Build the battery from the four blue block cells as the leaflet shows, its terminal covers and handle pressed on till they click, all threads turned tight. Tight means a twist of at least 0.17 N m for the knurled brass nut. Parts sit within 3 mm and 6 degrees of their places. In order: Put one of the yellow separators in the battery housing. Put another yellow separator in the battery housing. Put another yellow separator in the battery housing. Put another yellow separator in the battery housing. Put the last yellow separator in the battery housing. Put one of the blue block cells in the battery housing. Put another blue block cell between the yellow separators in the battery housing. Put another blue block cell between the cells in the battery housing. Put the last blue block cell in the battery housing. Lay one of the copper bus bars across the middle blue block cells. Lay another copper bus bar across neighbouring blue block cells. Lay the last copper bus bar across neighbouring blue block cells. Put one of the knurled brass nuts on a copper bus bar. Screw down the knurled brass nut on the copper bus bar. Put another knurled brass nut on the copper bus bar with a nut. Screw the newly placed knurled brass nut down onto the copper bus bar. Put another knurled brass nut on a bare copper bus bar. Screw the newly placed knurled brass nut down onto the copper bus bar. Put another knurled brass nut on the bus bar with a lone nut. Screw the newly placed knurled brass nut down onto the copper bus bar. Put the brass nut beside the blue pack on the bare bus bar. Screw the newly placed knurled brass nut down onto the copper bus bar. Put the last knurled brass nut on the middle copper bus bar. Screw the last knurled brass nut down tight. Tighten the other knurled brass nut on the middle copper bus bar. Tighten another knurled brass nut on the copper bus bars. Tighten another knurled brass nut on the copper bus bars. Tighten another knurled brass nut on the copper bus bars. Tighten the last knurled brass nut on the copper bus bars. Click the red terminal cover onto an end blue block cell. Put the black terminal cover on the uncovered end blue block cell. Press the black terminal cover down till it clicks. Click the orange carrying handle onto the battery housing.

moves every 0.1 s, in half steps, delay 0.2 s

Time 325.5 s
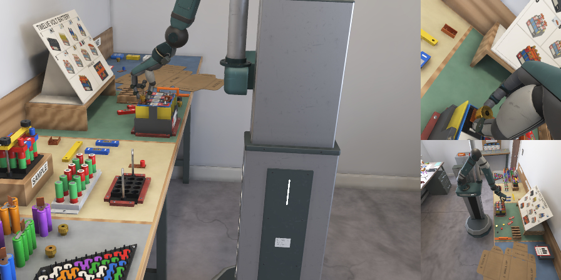C522 R448621644500600501403500525010t517529624i515564625m507544573e511488631

Rt485506500i513494500
Rt489507500i510493500
Rt497508499i503492499
Rt505511499i496490498
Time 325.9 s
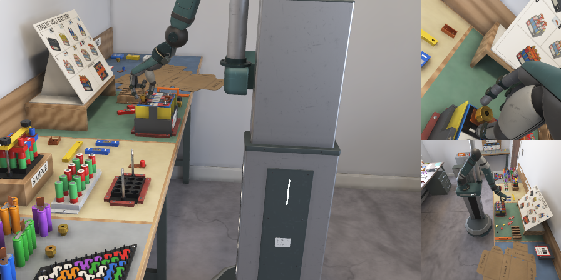C522 R448621644500600501403500525011t506528625i526564626m507544573e512488631

Rt509512498i493488497
Rt510507500i495492498
Rt510506499
Ri496493497
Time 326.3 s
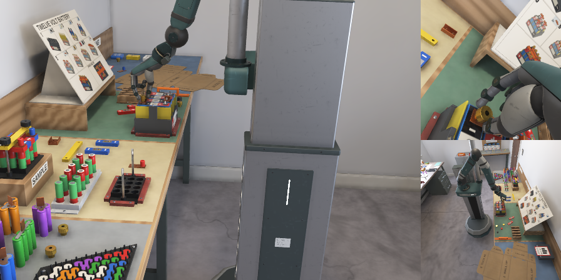C522 R448621644500600501403500525000t503536624i527557625m507544573e512488631

Rt511507498i495493497
Rt511508497i494493496
Rt512509497i494492496
Rt512510496i495491496
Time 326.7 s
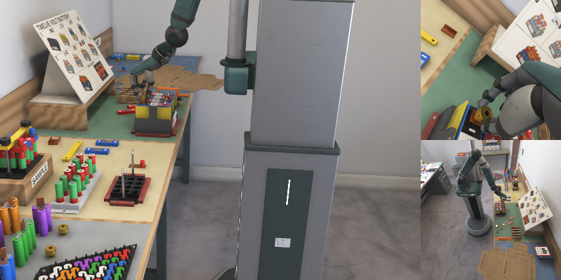C522 R448621644500600501403500525002t506534624i525558626m507544573e512488631

Ri496490497
Rt508512496
Rt504499500i498501500
Rt502496500i499504500
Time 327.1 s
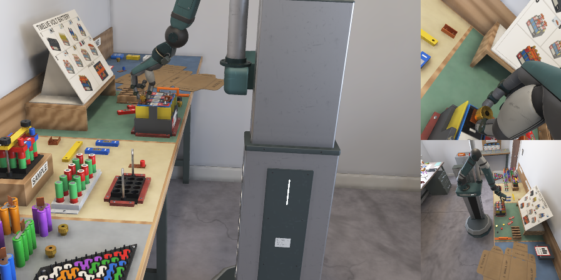C522 R448621644500600501403500525007t514531624i517561625m507544573e511488631

Rt501495500i499505500
Rt497497500i503504500
Rt490500500i509501500
Rt485504500i513496500
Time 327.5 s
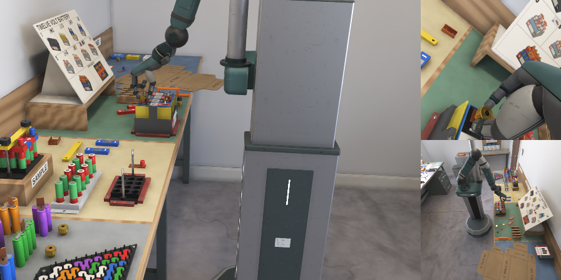C522 R448621644500600501403500525012t517527624i515565626m507544573e511488631

Rt486507500i512493500
Rt494508500i506492500
Rt503510499i499491498
Rt509512499i494488497
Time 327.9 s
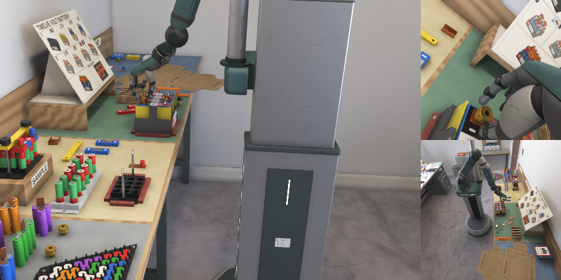C522 R448621644500600501403500525009t503529624i528563626m507544573e512488631

Rt510508499i494491497
Rt509507499
Rt509507499i495493497
Rt510507498i495493497
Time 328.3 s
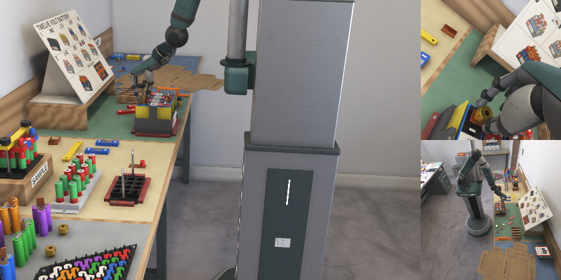C522 R448621644500600501403500525000t504536625i527557626m507544573e512488631

Rt511507498i495493497
Rt512508497i495492496
Rt512509496i495491496
Rt511511496i495490496
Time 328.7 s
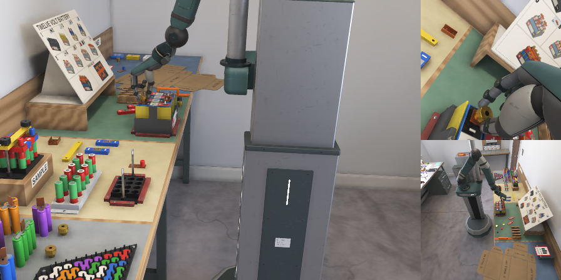C522 R448621644500600501403500525003t506533624i524559626m507544573e512488631

hold
Rt504500500i497501500
Rt503498500i499503500
Rt502496500i499505500
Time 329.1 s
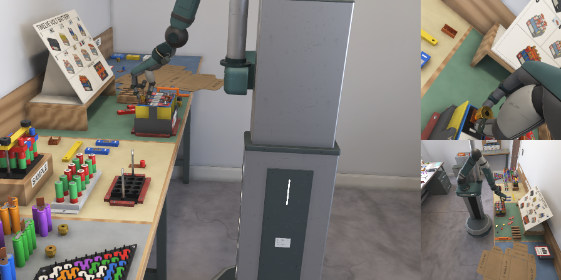C522 R448621644500600501403500525007t514530624i516561625m507544573e511488631

Rt499496500i501504500
Rt493498500i506502500
Rt487502500i512498500
Rt485506500i513494500
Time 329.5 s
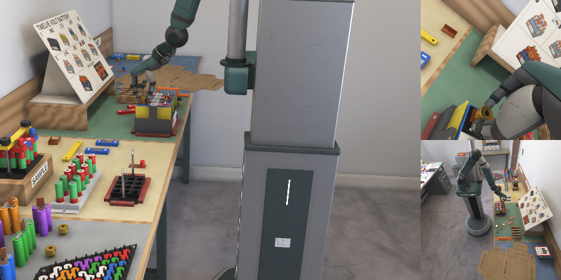C522 R448621644500600501403500525013t517527624i515566626m507544573e511488631

Rt491508500i509493500
Rt499509499i501491499
Rt506511499i495489498
Rt509512498i493488496
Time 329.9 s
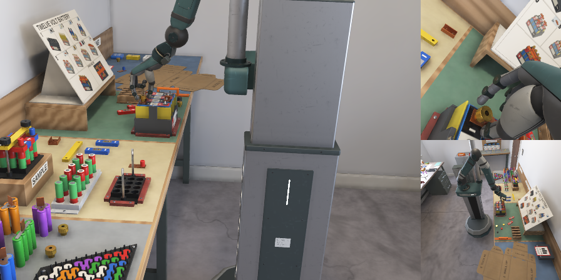C522 R448621644500600501403500525007t501531625i530561626m507544573e512488631

Rt509507499i495492497
Rt510507499i496493497
Ri496493497
Rt511507498i495493497
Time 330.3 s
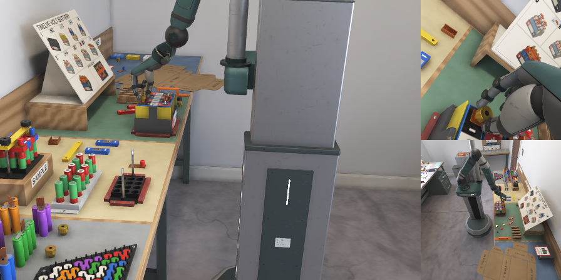C522 R448621644500600501403500525000t504536624i527557625m507544573e512488631

Rt511508497i494492496
Rt512509497i494492497
Rt512510496i495491496
hold
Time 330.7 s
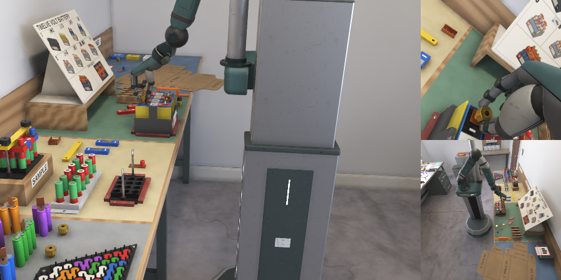C522 R448621644500600501403500525004t507533624i523559626m507544573e511488631

Rt508512496
Rt504499500i498502500
Rt503496500i498505500
Rt501495500i498505500
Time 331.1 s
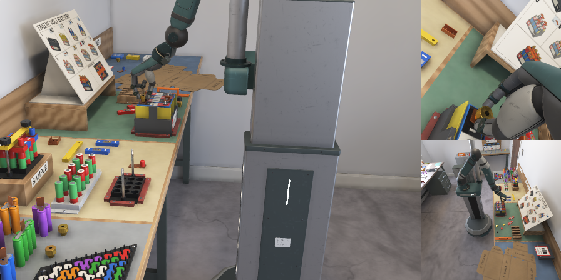C522 R448621644500600501403500525007t515531624i517561625m507544573e511488631

Rt495497500i503503500
Rt489501500i510499500
Rt485505500i514495500
Rt488507500i512494500
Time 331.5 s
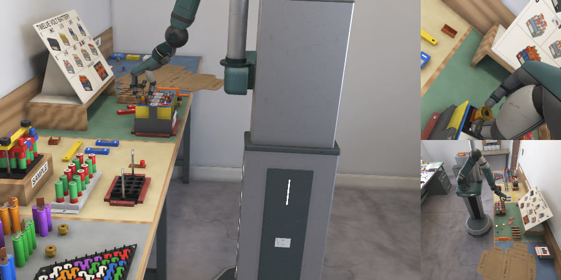C522 R448621644500600501403500525014t516526624i516566625m507544573e511488631

Rt495508500i504493500
Rt504510499i497490498
Rt509512499i493488497
Rt510507499
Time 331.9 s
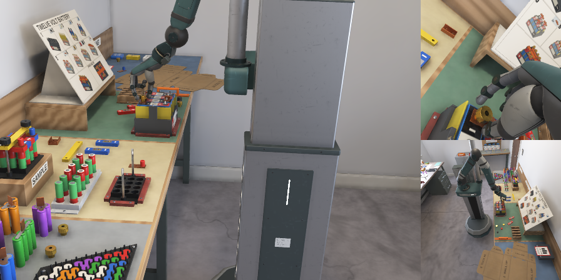C522 R448621644500600501403500525006t501531624i530561626m507544573e512488631

Ri496493498
Rt510507498i496493497
Rt510507498i495493497
Rt511507497i494493496
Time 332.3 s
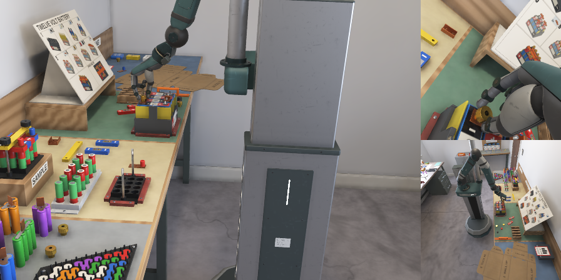C522 R448621644500600501403500525000t504535624i527557626m507544573e512488631

Rt511508497i494492496
Rt512510497i495491497
Ri496490497
Rt509512497
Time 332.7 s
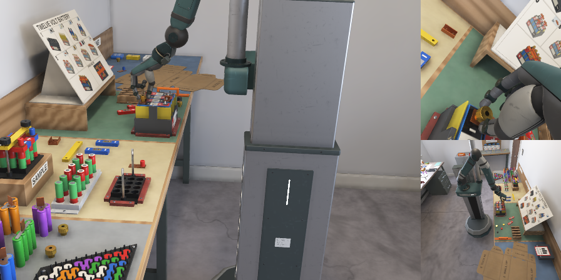C522 R448621644500600501403500525005t508532624i521560625m507544573e511488631

Rt504500500i497501500
Rt503497500i499504500
Rt502495500i499505500
Rt498496499i502504499
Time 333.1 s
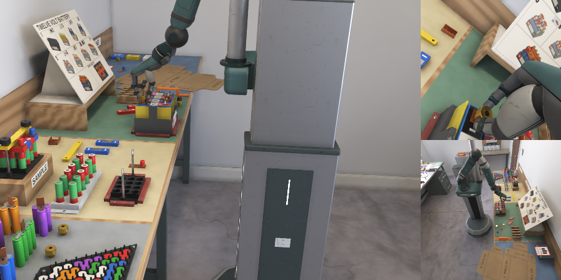C522 R448621644500600501403500525008t516530625i515562626m507544573e511488631

Rt492499500i508501500
Rt486504500i513497500
Rt486507500i513494500
Rt492508499i507493499
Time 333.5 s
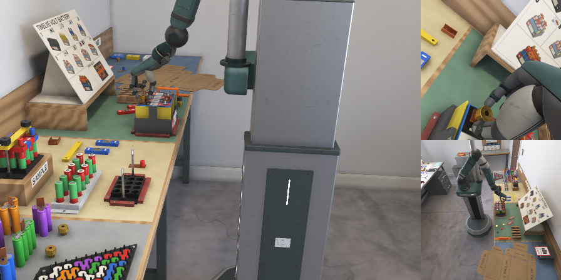C522 R448621644500600501403500525014t514526624i518566625m507544573e512488631

Rt501509499i500491499
Rt507511499i494488498
Rt509511499i494488497
Rt509507499i495492497
